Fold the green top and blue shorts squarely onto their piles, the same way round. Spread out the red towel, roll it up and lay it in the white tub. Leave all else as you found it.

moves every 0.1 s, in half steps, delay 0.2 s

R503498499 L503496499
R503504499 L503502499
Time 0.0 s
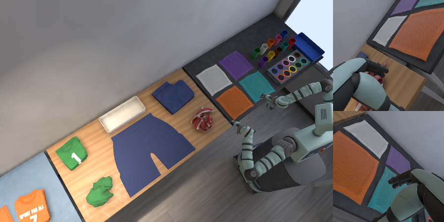C567 R725927455500600500463500593081t513490603i518589604m503590605e796842446 L660938401500600500538500407081t513510603i518411604m503411605e666901306

R502518501e495524509 L502516501e498510504
R502534501498500499500e495542518 L502534501498500499500e500524504
R502548501e494552521 L502546501e502538505
R501550503e491550518 L502548501e504540502
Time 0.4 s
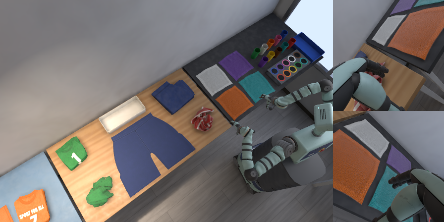C567 R725931455500600500463500593081t513490603i518589604m503590605e795844447 L660941401501600500538499407081t513510603i518411604m503411605e666902306

R503546499e492548516 L503546499e504542500
R504536497e496544516 L504536497e505542503
R504536497e495546518 L504536497e505544503
R503534499e496544516 L503534499e505542503
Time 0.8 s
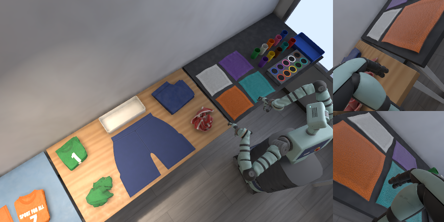C567 R725942456501600499463501593081t513490603i518589604m503590605e794855452 L660953402501600499537499407081t513510603i518411604m503411605e667911306

R501534498e496544516 L501534498e505540503
R502530496e496542516 L502532496e508536502
R504516496502500501500e503534513 L504518497502500501500e509528500
R504500496e505520507 L504502497e507514499
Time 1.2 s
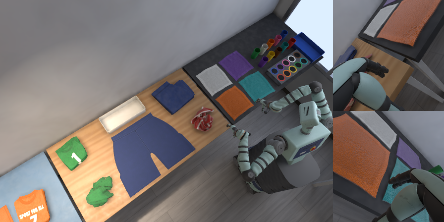C567 R725952456501600499463501593081t513490603i518589604m503590605e793867456 L660962402501600499538499407081t513510603i518411604m503411605e669922306

R504494497 L504494497502500501500e503502499
hold
hold
hold
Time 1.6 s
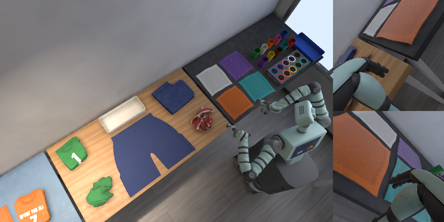C567 R725952455500600500463500593081t513490603i518589604m503590605e794869457 L660962401500600500538500407081t513510603i518411604m503411605e671924306

R502500501 L495458509t500498501i500502501m500502500
L490414515t500493501i500507501m500508500
L491400518t500489501i500511501m500512500
L491400518t500488500i500512500m500512500
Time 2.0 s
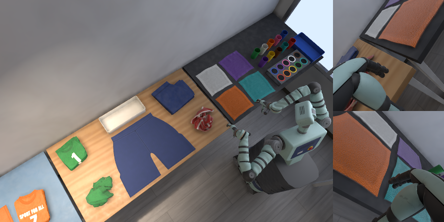C567 R725952455500600500463500593081t513490603i518589604m503590605e794869457 L659956402500600500538500407081t513509604i518412605m503412605e670922306

L489400517t500488500i500511500m500512500
L491406518t500495500i500501500m500504500
L496442512t500489500i500507500m500505500
L501478503t500497500i500502500m500502500
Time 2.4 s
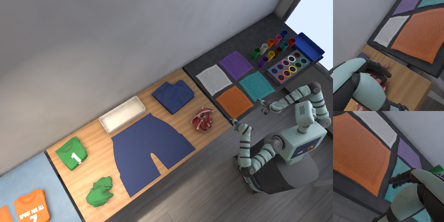C567 R725952455500600500463500593081t513490603i518589604m503590605e794869457 L657935406500600500538500407056t513495604i518427605m504427605e665913313

Lt500497500i500504500m500505500
Lt500494500i500503500m500503500
Lt501481497i500512499m500506499
Lt500498500i500502500m500501500
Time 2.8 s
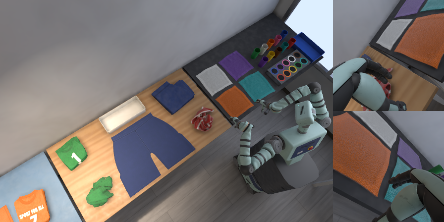C567 R725952455500600500463500593081t513490603i518589604m503590605e794869456 L656930407501600500538500407047t513490605i518430606m504430605e663911316

L503496499t500506500i500498500
L504494497
hold
L503496499
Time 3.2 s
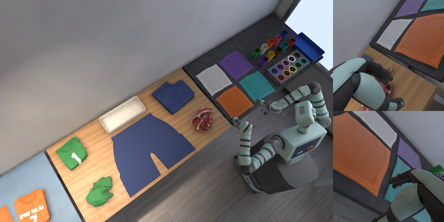C567 R725952455500600500463500593081t513490603i518589604m503590605e794869457 L656930407500600500538500407042t513487604i518433605m504432605e663911316

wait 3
L502498501
L498500504502502496500e493512505
L493504505503504495500e489520512
L488508510504506493500e487522518
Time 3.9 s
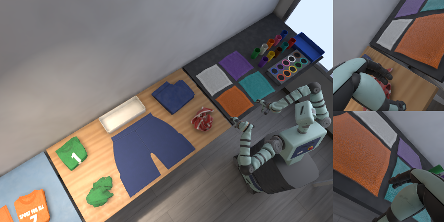C567 R725952455500600500463500593081t513490603i518589604m503590605e794869457 L656930408500600500538500407045t513489604i518432605m504432605e663911316

L487510516505506491500e484526519
L486512520505508491500e481530524
L485514526505512489500e479534528
L484518532506514488500e477538537
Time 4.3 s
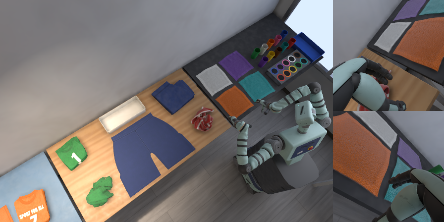C567 R725952455500600500463500593081t513490603i518589604m503590605e794869457 L654932410507600503534500406045t513489604i518432605m504432605e661916319

L483522538504514488500e475538541
L485522544505516489500e472534551
Re497504501 L488520550505520491500e474532556
L490520555504520493500e476530562
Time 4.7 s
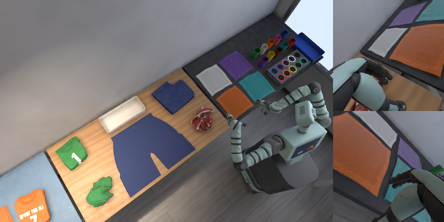C567 R725952455500600500463500593081t513490603i518589604m503590605e794869457 L650937418516599505524501403045t513489604i518432605m504432605e656924326

L492520561504520496500e476522569
L493516563504522497500e479514568
L494512564503522499500e481506573
L493508563504522502500e484500571
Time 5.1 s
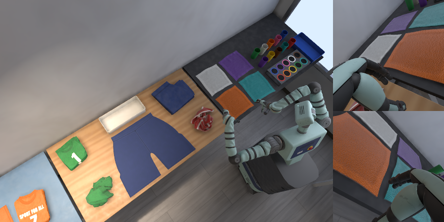C567 R725952455500600500463500593081t513490603i518589604m503590605e794869456 L647943430523597504509502400045t513489604i518432605m504432605e650930339

L492502561504520506500
L491496558503518508500
L489490553502516510500e493480563
L487486547501514512500e495470558
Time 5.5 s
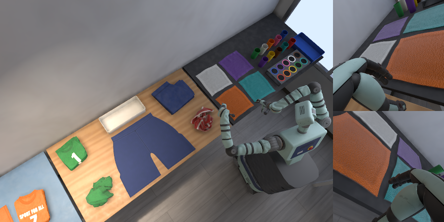C567 R725952455500600500463500593081t513490603i518589604m503590605e794869456 L645945445523597501492503400045t513489604i518432605m504432605e647929354

L483480538503512513500e498470548
L481476533503510513500e500468545
L480474526503508513500e502472537
L478474520502506514500e503472529
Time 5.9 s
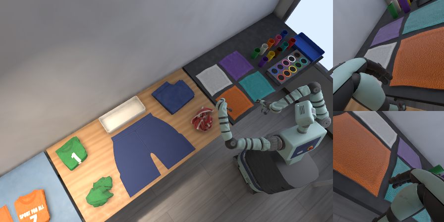C567 R725952455500600500463500593081t513490603i518589604m503590605e794869456 L641943455515599499480502402045t513489604i518432605m504432605e646923366

L479474514503504513500e503474526
L481474511502504510500e503480524
L483476507502502510500e503482521
L489480504501502507500e503484517
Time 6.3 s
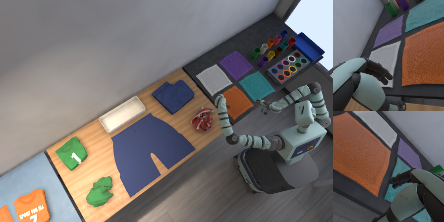C567 R725952455500600500463500593081t513490603i518589604m503590605e794869456 L635938461506600499475501403045t513489604i518432605m504432605e646916372

L493486501500500504500e502490514
L496490500500500504500
L501496498501500503500
hold
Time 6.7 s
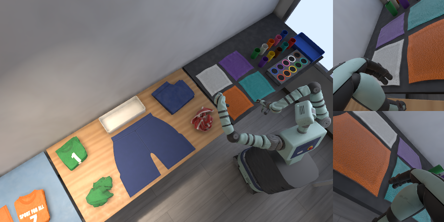C567 R725952455500600500463500593081t513490603i518589604m503590605e794869456 L632935462501600500473500404045t513489604i518432605m504432605e647912375

hold
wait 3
L504494497
hold
hold
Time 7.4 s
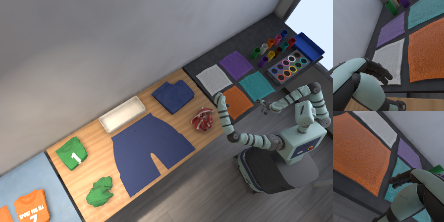C567 R725952455500600500463500593081t513490603i518589604m503590605e794869456 L631935462500600500473500404045t513489604i518432605m504432605e647911374

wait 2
R501498494498506504500
R496500487493512510500
R490502479486520515500
R488502471481530520500
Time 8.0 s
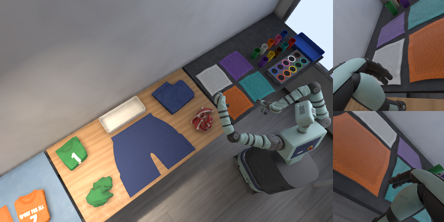C567 R725952455499600499464500593081t513490603i518589604m503590605e794869456 L631934462500600500473500404045t513489604i518432605m504432605e647911374

R484504465477540524500
R481502459469548529500
R481500454464558531500
R480500452460566531500
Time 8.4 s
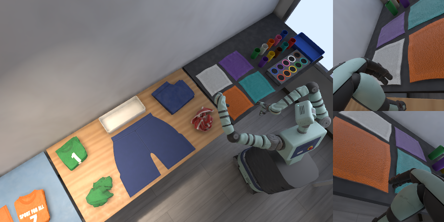C567 R721953447480597485490513599081t513490603i518589604m503590605e791874459 L631934462500600500473500404045t513489604i518432605m504432605e647911374

R481498450455574531500
R485494450452582529500
R488490449449588526500
R491488451447594520500
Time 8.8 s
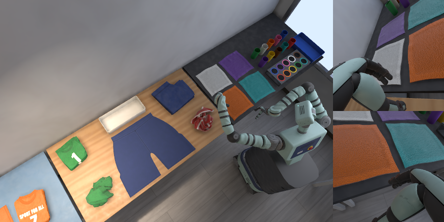C567 R715953438451584476527541587081t513490603i518589604m503590605e789880462 L631934462500600500473500404045t513489604i518432605m504432605e647911374

R497488453444598514500
R505486455442602509500
R511482456441604502500
R514480458443602493500
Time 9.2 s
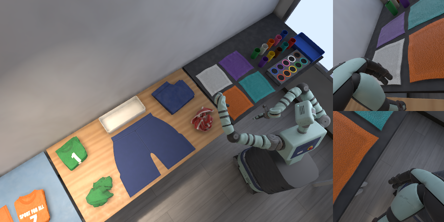C567 R712951427426567491562573529081t513490603i518589604m503590605e785889465 L631934462500600500473500404045t513489604i518432605m504432605e647911374

R516478459445600485500e489556512
R520476461446596479500e490556511
R523474464447590476500e495554511
R523472467452582471500e495550509
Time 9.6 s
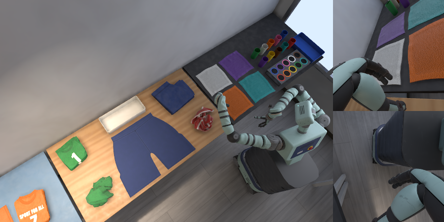C567 R715947419434572519555565448081t513490603i518589604m503590605e783900468 L631934462500600500473500404045t513489604i518432605m504432605e647911374

R522470469455574469500e496544507
R521470472458568468500e497540505
R518470478464558469500e500536504 L503496499
R516472481470548471500e499532502
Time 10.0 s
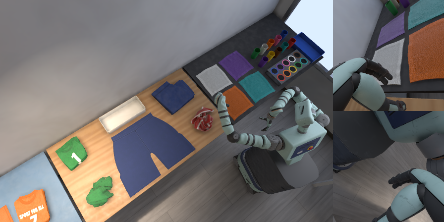C567 R720942412466592521516528405081t513490603i518589604m503590605e782910470 L631935462500600500473500404045t513489604i518432605m504432605e647912374

R514476485474538476500e499526502
R513480488480528481500e501520503
R508486493487520487500e500516500
R504490496493510492500
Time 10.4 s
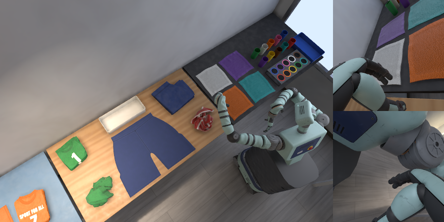C567 R725937407493600506482505402081t513490603i518589604m503590605e782916471 L631935462500600500473500404045t513489604i518432605m504432605e647911374

hold
hold
hold
hold
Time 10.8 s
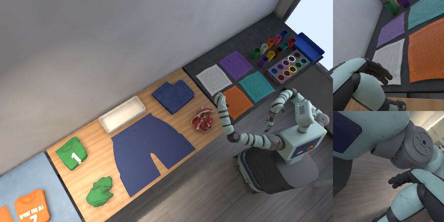C567 R725935406500600500473500404081t513490603i518589604m503590605e782918470 L631935462500600500473500404045t513489604i518432605m504432605e647911374

hold
R505496498
hold
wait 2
B500501500
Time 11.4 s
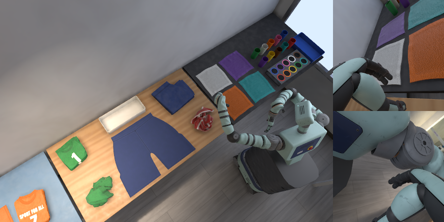C567 R726935406500600500473500404081t513490603i518589604m503590605e782918471 L631935462500600500473500404045t513489604i518432605m504432605e647911374

B499503499
B497506498
R502496496 B496510497
B495514496
B493517495
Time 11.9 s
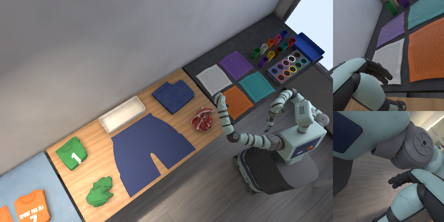C567 R725935405500600500473500404081t513490603i518589604m503590605e781918470 L631935462500600500473500404045t513489604i518432605m504432605e646911374

B492519494
B491523493
B490526492
B489529491
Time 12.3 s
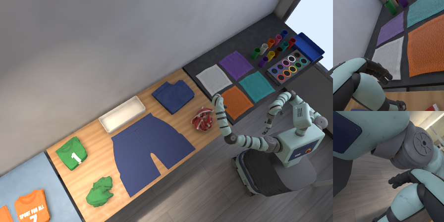C567 R720935401500600500471500404081t513490603i518589604m503590605e777918464 L626935458500600500471500404045t513489604i518432605m504432605e641911371

B488532491
B486535490
B485537489
B485540488
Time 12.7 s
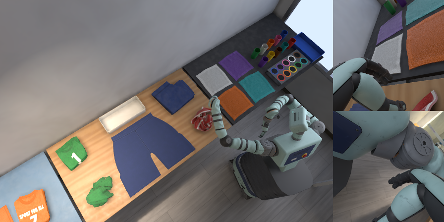C567 R710935392500600500468500405081t513490603i518589604m503590605e767918453 L618935453500600500468500405045t513489604i518432605m504432605e628911364

B484543487
B482546486
B481548486
B481551485
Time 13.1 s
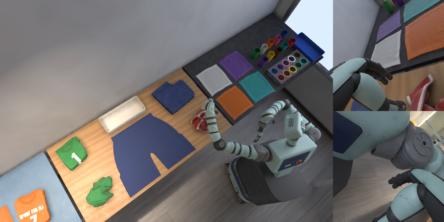C567 R699934383500600500465500406081t513490603i518589604m503590605e760918443 L609934447500600500465500406045t513489604i518432605m504432605e618911358

B480553484
B479555484
B478557484
B478559483
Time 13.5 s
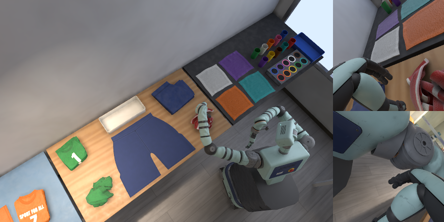C567 R682934371500600500461500408081t513490603i518589604m503590605e746918428 L596934439500600500461500408045t513489604i518432605m504432605e600911350

B477561482
B476562481
B476563481
B475565481
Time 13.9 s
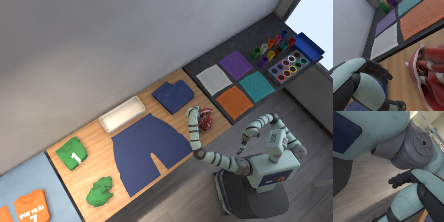C567 R662934358500600500456500410081t513490603i518589604m503590605e729918412 L580934430500600500456500410045t513489604i518432605m504432605e579911342

B475567480
B475567480
B475568480
B474568480
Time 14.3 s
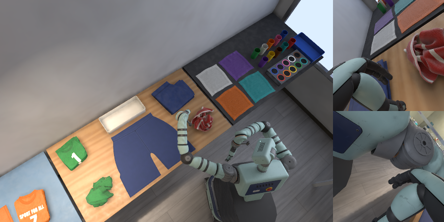C567 R640934345500600500451500413081t513490603i518589604m503590605e709918395 L561934422500600500451500413045t513489604i518432605m504432605e556911334

B474569479
B474570479
B473570479
B473570479
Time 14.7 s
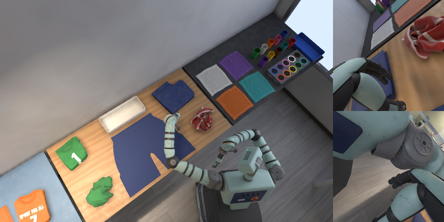C567 R612934331500600500445500417081t513490603i518589604m503590605e682918374 L539934414500600500445500417045t513489604i518432605m504432605e524911325

B474570480
B474570480
B474569479
B474569479
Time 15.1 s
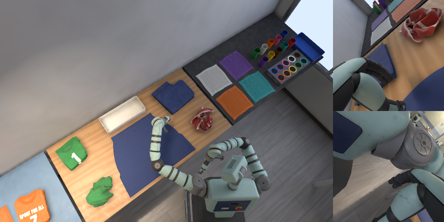C567 R589934322500600500440500420081t513490603i518589604m503590605e664918362 L521934408500600500440500420045t513489604i518432605m504432605e504911321

B474569480
B474568480
B475566480
B476565481
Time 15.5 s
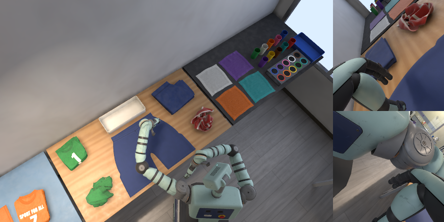C567 R563934313500600500435500424081t513490603i518589604m503590605e640918348 L500934403500600500435500424045t513489604i518432605m504432605e478911318

B476564481
B476562481
B477561482
B478559483
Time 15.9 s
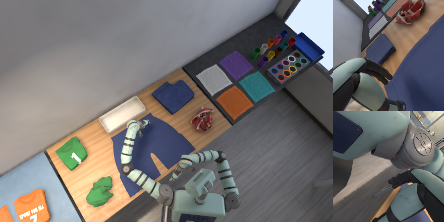C567 R534935305500600500430500429081t513490603i518589604m503590605e611918334 L478935400500600500430500429045t513489604i518432605m504432605e447911316

B478557483
B478556483
B480554484
B481551485
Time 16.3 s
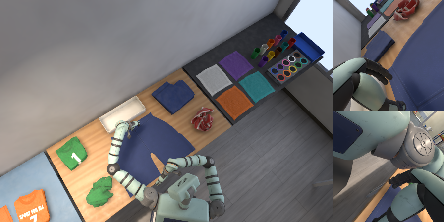C567 R513935301500600500427500432081t513490603i518589604m503590605e595918327 L462935398500600500427500432045t513489604i518432605m504432605e430911315

B481549486
B482546486
B483544487
B484541488
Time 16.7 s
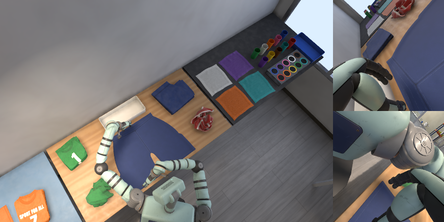C567 R493935298500600500424500436081t513490603i518589604m503590605e575918320 L446935397500600500424500436045t513489604i518432605m504432605e410911316

B485539488
B486536489
B488533490
B489530491
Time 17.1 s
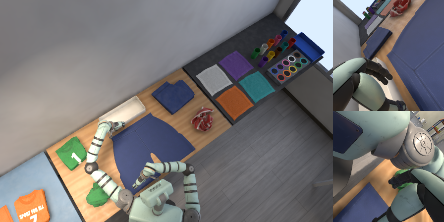C567 R476935295500600500421500439081t513490603i518589604m503590605e560918314 L433935397500600500421500439045t513489604i518432605m504432605e394911317

B489527492
B490523493
B492520494
B494518495
